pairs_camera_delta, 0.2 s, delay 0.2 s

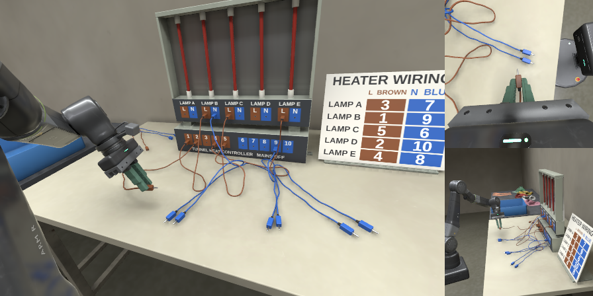R -214 100 590, 49 80 34, -14 46 -88, 12. Base. Camera 430, -9 -89 -45

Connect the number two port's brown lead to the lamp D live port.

position x=+91 y=-65 z=+30 rotation rx=-2.0 ry=-21.2 rz=-11.7 grip=-12
